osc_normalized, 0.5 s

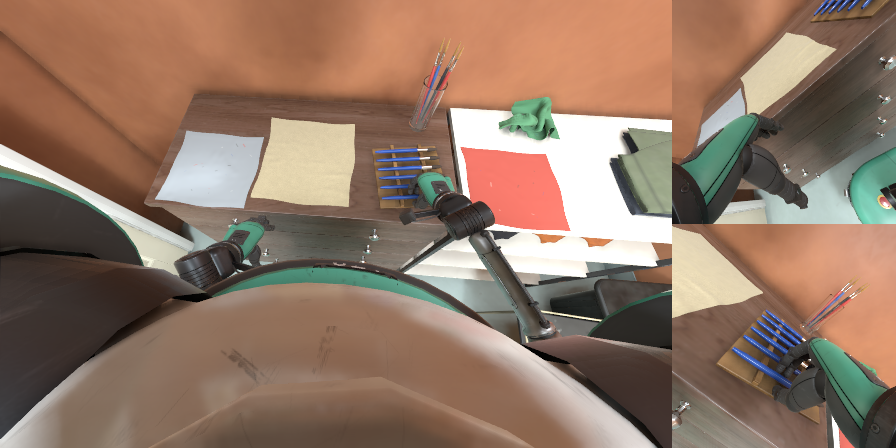R 404 -158 178, 22 4 -98, 96 20 22, 19, tips 15 30 124, 24 64 125, 6 64 125, -10 40 67, -22 39 60. L 204 218 167, 0 0 -100, -100 0 0, 96, tips 15 12 123, 21 -106 124, 4 -106 125, -13 -107 122, -28 -104 102. Base. Head 9 66. Camera 71 9 720, 38 6 -92, 15 -99 0

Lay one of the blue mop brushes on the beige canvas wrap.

[0.000, 0.000, 0.000, 0.000, 0.000, 0.000, 0.87, 0.000, 0.053, -0.002, -0.001, -0.031, 0.004, 0.005, -0.035, -0.002, 0.000, 0.000, 0.000, 0.000, 0.000, 0.000, 0.000, 0.000, 0.000, 0.000, 0.000, 0.000, -1.00, 0.000, 0.000, 0.000, 0.000, 0.000, 0.000, 0.000, 0.000, 0.000, 0.000, 0.000, 0.000, 0.000, 0.000, 0.000, 0.000, 0.000, 0.000, 0.000, 0.000]
